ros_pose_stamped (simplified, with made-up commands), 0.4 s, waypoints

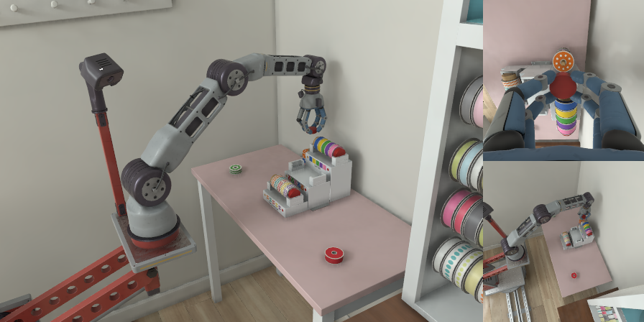R 997 95 232, 0 -1 -100, 100 -1 0, 21, tips 20 -18 145, 18 18 145, -18 18 145, -18 -19 145. Base. Camera 84 -1174 856, 38 81 -44, 89 -45 -6
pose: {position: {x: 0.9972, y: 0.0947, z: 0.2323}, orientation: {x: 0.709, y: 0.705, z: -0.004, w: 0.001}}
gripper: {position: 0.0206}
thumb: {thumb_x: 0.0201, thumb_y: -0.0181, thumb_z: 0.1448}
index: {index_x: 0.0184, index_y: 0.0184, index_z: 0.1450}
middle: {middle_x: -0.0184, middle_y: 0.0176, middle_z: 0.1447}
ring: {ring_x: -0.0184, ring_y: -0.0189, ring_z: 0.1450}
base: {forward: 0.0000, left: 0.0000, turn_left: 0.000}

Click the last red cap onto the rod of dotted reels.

pose: {position: {x: 0.9966, y: 0.1099, z: 0.1684}, orientation: {x: 0.709, y: 0.705, z: -0.002, w: -0.003}}
gripper: {position: 0.0059}
thumb: {thumb_x: 0.0185, thumb_y: 0.0060, thumb_z: 0.1328}
index: {index_x: 0.0204, index_y: -0.0166, index_z: 0.1260}
middle: {middle_x: -0.0164, middle_y: -0.0154, middle_z: 0.1267}
ring: {ring_x: -0.0164, ring_y: 0.0171, ring_z: 0.1260}
base: {forward: 0.0000, left: 0.0003, turn_left: 0.000}
